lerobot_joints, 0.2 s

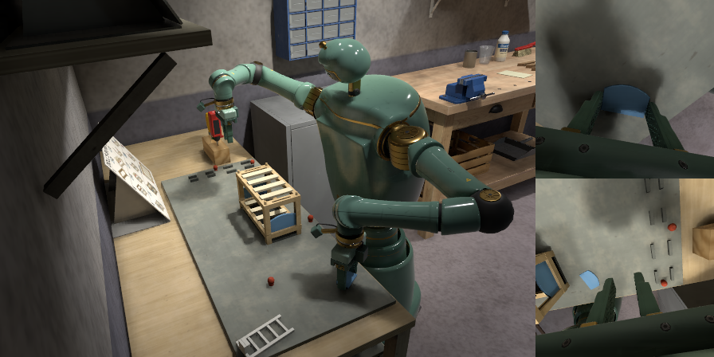R joints 138 64 -108 114 -112 118 9, 459 -313 200, 0 -1 -100, 0 -100 1, 27. L joints 90 84 -86 131 -129 100 -43, 383 357 25, 0 0 -100, -86 -51 0, 59. Torso joints 209. Base. Camera 852 991 763, -33 -81 -48, -91 41 -7
{"right_j1.pos": 138.0, "right_j2.pos": 63.5, "right_j3.pos": -107.7, "right_j4.pos": 113.7, "right_j5.pos": -111.7, "right_j6.pos": 118.3, "right_j7.pos": 9.1, "right_grip.pos": 24, "left_j1.pos": 90.1, "left_j2.pos": 83.9, "left_j3.pos": -86.5, "left_j4.pos": 131.0, "left_j5.pos": -128.6, "left_j6.pos": 99.7, "left_j7.pos": -42.5, "left_grip.pos": 54, "t1.pos": 208.8, "forward.pos": 0.0, "left.pos": 0.0, "turn_left.pos": 0.0}

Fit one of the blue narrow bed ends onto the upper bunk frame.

{"right_j1.pos": 138.0, "right_j2.pos": 63.7, "right_j3.pos": -107.7, "right_j4.pos": 113.9, "right_j5.pos": -111.8, "right_j6.pos": 118.3, "right_j7.pos": 9.1, "right_grip.pos": 24, "left_j1.pos": 89.9, "left_j2.pos": 84.1, "left_j3.pos": -86.5, "left_j4.pos": 131.5, "left_j5.pos": -129.2, "left_j6.pos": 99.2, "left_j7.pos": -42.0, "left_grip.pos": 44, "t1.pos": 208.8, "forward.pos": -0.1, "left.pos": 0.0, "turn_left.pos": 0.0}
